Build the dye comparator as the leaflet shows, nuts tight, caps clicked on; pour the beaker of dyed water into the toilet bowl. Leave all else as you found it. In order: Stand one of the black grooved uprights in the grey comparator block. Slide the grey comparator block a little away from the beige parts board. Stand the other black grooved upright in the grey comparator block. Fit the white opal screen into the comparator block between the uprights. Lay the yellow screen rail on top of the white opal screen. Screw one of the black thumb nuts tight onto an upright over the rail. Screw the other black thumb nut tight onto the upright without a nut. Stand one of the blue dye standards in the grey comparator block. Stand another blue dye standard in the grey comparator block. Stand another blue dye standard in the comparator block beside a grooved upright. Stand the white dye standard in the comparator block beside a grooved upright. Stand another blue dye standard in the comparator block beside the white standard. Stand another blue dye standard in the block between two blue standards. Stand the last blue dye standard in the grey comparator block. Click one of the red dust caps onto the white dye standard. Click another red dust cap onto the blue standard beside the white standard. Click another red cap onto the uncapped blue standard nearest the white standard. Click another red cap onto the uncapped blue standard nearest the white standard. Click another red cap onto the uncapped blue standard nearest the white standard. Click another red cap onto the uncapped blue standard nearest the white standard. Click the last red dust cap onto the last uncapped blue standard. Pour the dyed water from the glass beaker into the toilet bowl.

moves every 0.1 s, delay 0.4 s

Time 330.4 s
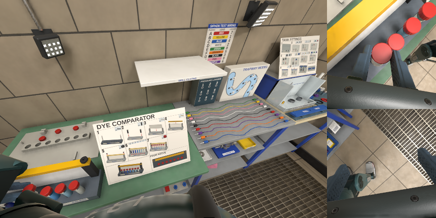C540 R601645250509594533597500474110e603565162 L378624287537584541574500433031e381534208 E515540

L496513497
L497512498
L499510499
L500509499
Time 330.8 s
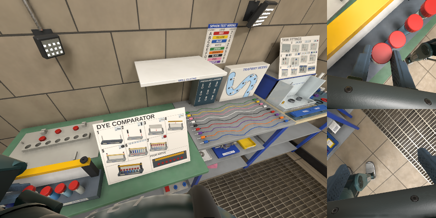C540 R601645250509594533597500474110e602565162 L377626286537584540574500433031e380535209 E515540

L500508500
L500508500
L500511499
hold
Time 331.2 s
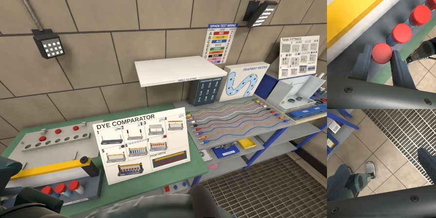C540 R601645250509594533597500474110e602565162 L376631285536584539574499433031e379538210 E515540

L500510499498499501500
hold
hold
L499501499
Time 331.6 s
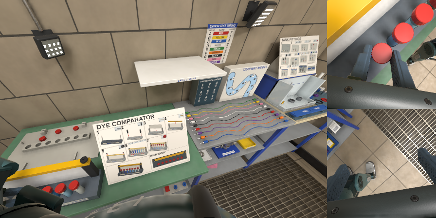C540 R601645250509594533597500474110e602565162 L376632285537584541574500433031e379540210 E515540

L500495499
L500494500
hold
hold
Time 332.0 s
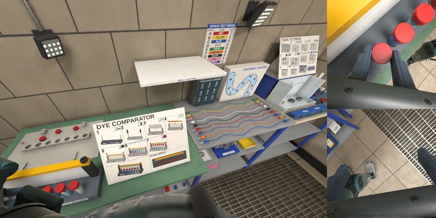C540 R601646250509594533597500474110e602565162 L376633285536584541575500433031e379540210 E515540

L500500500
hold
L500502500
L500505500500500500510
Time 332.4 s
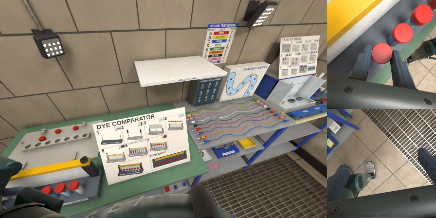C540 R601645250509594533597500474110e602565162 L376631285535585540575500433031e379538209 E515540

L500504500500500500507
hold
hold
L501498500
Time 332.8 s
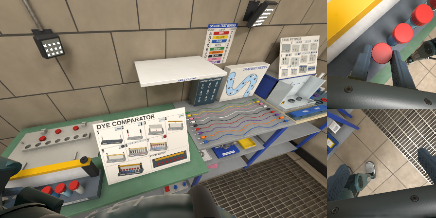C540 R601645250509594533597500474110e602565162 L376632285535585540575500434031e379538210 E515540

L501486500
L500471500
L500458504
L502455510500500499508
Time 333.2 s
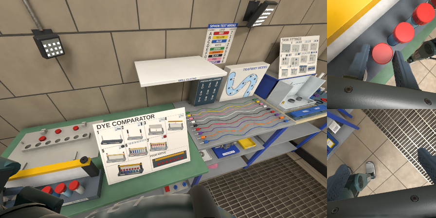C540 R601645250509594533597500474110e602565162 L376632285535585540575500434038e379539210 E515540

L506465523e497480510
L509478535e489487523
L510489545500500500500e484495531
L510492549
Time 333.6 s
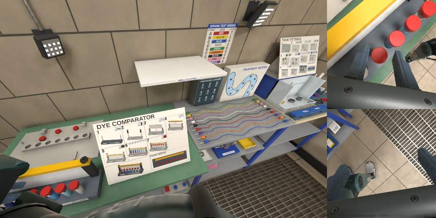C540 R601645250509594533597500474110e602565162 L376619286535585540575500433038e381532208 E515540

L509489550
L508485548500500500500
L507483543
L506483536
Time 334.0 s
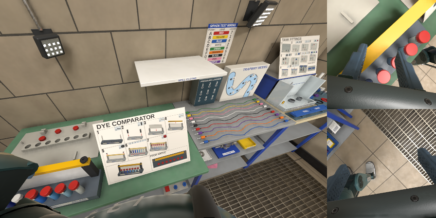C540 R601645250509594533597500474110e602565162 L380610301536585539575499433046e378526215 E515540

L503489521
hold
L500499501
hold
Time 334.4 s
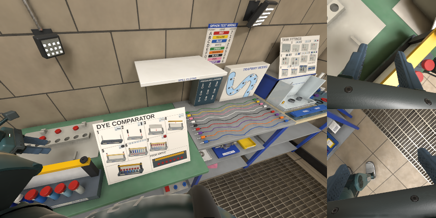C540 R601645250509594533597500474110e602565162 L384604320536585539574499433046e372527229 E515540

B500501500
B498504500
B495509500
B491516501
B487522501
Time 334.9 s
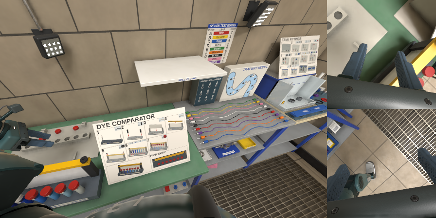C540 R601645250509594533597500474110e602565162 L384602324536584539575499433046e371527233 E515540

B484528501
B482532500
B480535501
B479536501
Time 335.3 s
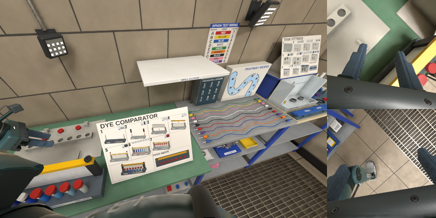C540 R601645250509594533597500474110e603565162 L384602324536585539575499433046e372527234 E515540

B479536501
B480534501
B482532501
B484528501
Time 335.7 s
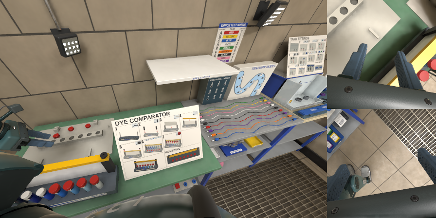C540 R601645250509594533597500474110e605565163 L384602324536584539575499433046e373527234 E515540

B487523500
B490517500
B494511500
hold
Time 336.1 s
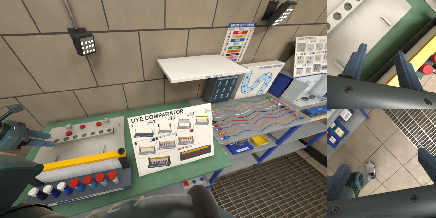C540 R601645250509594533597500474110e604565163 L384602324536584540574499433046e373527234 E515540

hold
L501500500
hold
hold
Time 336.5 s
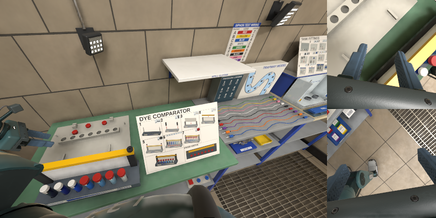C540 R601645250509594533597500474110e603565162 L384602324536584540574499433046e372527233 E515540

hold
hold
L501501503500499500500
L502509516500494500500
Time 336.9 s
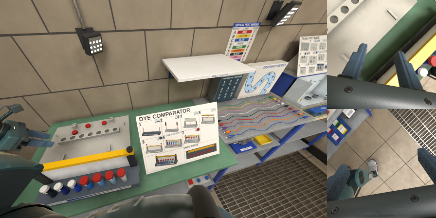C540 R601645250509594533597500474110e602565162 L384602324536584540574499433046e371527233 E515540

L504518531500488500500
L506524541500484500500
L507525545500483501500
L507526546500482501500
L507526546501481501500
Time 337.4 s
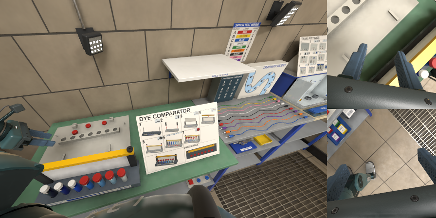C540 R601645250509594533597500474110e602565162 L384603326535584541577499436046e371527236 E515540

L506526546501481501500
L506526546501482501500
L506526546501482501500
L506526546500481501500
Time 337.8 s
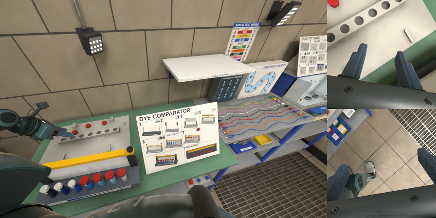C540 R601645250509594533597500474110e602565162 L387614344524585547590499455046e369530253 E515540

L506526547500481501500
L506525547501481501500
L505525546501481501500
L505525546501482501500
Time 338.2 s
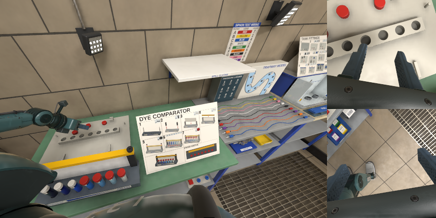C540 R601645250509594533597500474110e602565162 L390625363511584553598500480046e371541271 E515540

L505523544501483501500e536528539
L505520538501485501500e537523536
L502511523500490501500
L500504508
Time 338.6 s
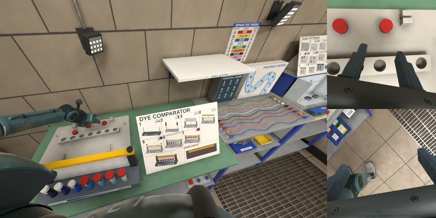C540 R601645250509594533597500474110e602565162 L393636382497584554600499506046e380555287 E515540

hold
hold
L498509501501500501500
L497518502
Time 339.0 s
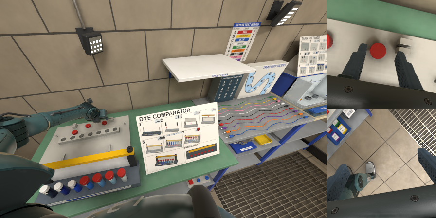C540 R601645250509594533597500474110e602565162 L395645396487584552597499526046e393565301 E515540

L498521501
L499517501
L500513500
L500511500
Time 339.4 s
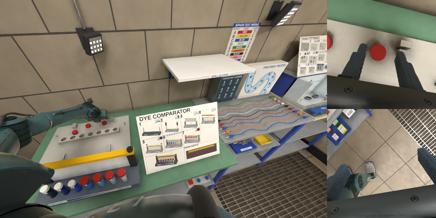C540 R601645250509594533597500474110e602565162 L394646397485584553596500527046e394566302 E515540

L500507500
hold
hold
L500500500500500500460
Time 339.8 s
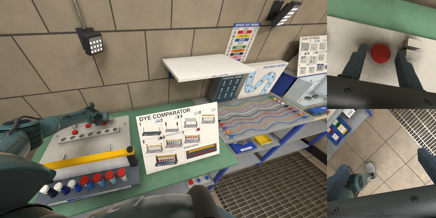C540 R601645250509594533597500474110e602565162 L394653397485584553596500527046e398570303 E515540

L499500500500500500460
L500500500500500500460
L500500500500500500464
hold
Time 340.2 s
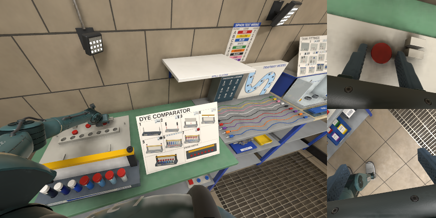C540 R601645250509594533597500474110e602565162 L394655397485584553596500527046e399571303 E515540

hold
hold
hold
hold
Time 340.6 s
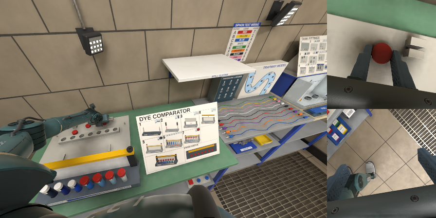C540 R601645250509594533597500474110e602565162 L394655397485584553596500527031e399571303 E515540

hold
L501500500
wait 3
L500483499
L499465496500501500500
L497452489500503500500
L496451481499506500500
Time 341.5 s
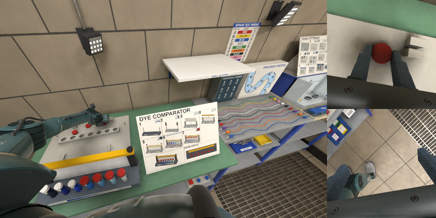C540 R601645250509594533597500474110e602565162 L394655397485584553596500527031e399571303 E515540

L495451473499508500500
L494454467499510500500
L493456464500511499500
L493456464500511499500
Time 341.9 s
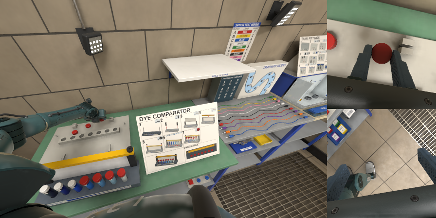C540 R601645250509594533597500474110e602565162 L393641394486583554597500524031e392564299 E515540

L495457463499512499500
L496458462499512500500
L498461458500512499500
L500466454500513499500e490472451
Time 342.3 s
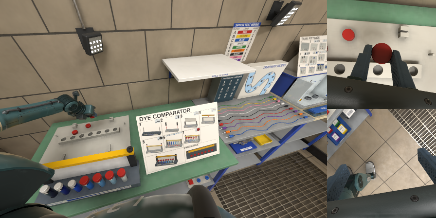C540 R601645250509594533597500474110e603565162 L391621381494583555599501510031e378551285 E515540

L503471450499514499500
L506477447499514499500
L510485445499513499500
L514492444500513499500
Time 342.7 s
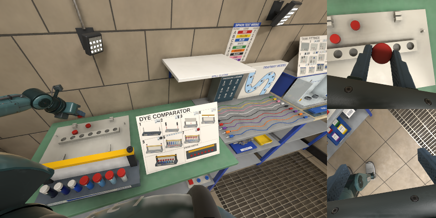C540 R601645250509594533597500474110e602565162 L390604364503583555600501493031e371538268 E515540

L516499444500513499500e509484453
L518504444500512499500e511490453
L519508445500512499500e513493455
L520511445500512500500e516494458
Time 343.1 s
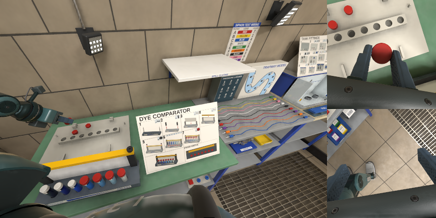C540 R601645250509594533597500474110e603565162 L392596345512584553597501477031e370527247 E515540

L520516447500512500500e516497462
L519523451499513499500e513502468
L516533458499514499500e507509480
L513542467500514500500e500514493
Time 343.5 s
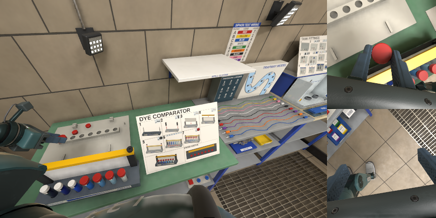C540 R601645250509594533597500474110e603565162 L400598319522584550591501458031e374522227 E515540

L509546478500513500500e492517506
L505543488499510500500e488518514
L501527495499506500500
hold
